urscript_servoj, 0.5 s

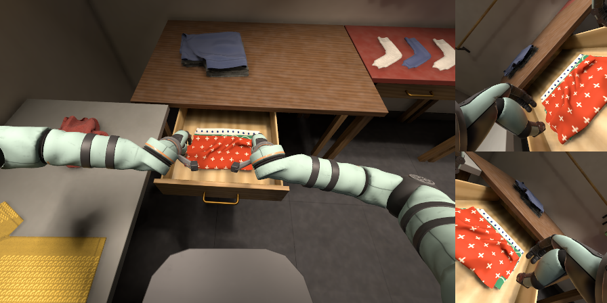R joints 49 38 -63 115 38 -105 115, 483 -90 788, 17 -1 -98, 98 -7 17, 30, tips 13 18 105, 18 60 105, 3 60 105. L joints 71 55 -91 117 36 -79 121, 496 137 788, 17 -1 -99, -98 9 -17, 30, tips 12 -18 104, 18 -61 106, 3 -61 106. Torso joints 214. Base. Head 0 49. Camera 153 0 1321, 53 0 -85, 0 -100 0
servoj([0.8493, 0.6563, -1.0981, 2.0052, 0.6609, -1.8378, 2.0072]) # right
rq_move(161) # right
set_thumb([0.013, 0.018, 0.105]) # right
set_index([0.018, 0.060, 0.105]) # right
set_middle([0.003, 0.060, 0.105]) # right
servoj([1.2447, 0.9605, -1.5822, 2.0483, 0.6213, -1.3727, 2.1180]) # left
rq_move(161) # left
set_thumb([0.012, -0.018, 0.104]) # left
set_index([0.018, -0.061, 0.106]) # left
set_middle([0.003, -0.061, 0.106]) # left
set_torso([0.214])
set_base([0.000, 0.000, 0.0000])
set_head([0.0014, 0.8512])

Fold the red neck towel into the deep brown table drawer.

servoj([0.8529, 0.6120, -1.1606, 1.8811, 0.5902, -1.7275, 1.9990]) # right
rq_move(143) # right
set_thumb([0.013, 0.015, 0.105]) # right
set_index([0.018, 0.063, 0.105]) # right
set_middle([0.003, 0.064, 0.105]) # right
servoj([1.2362, 1.0198, -1.6675, 1.9321, 0.4448, -0.9357, 1.8402]) # left
rq_move(142) # left
set_thumb([0.012, -0.015, 0.104]) # left
set_index([0.018, -0.064, 0.106]) # left
set_middle([0.003, -0.063, 0.106]) # left
set_base([0.000, 0.000, 0.0001])
set_head([0.0014, 0.8484])
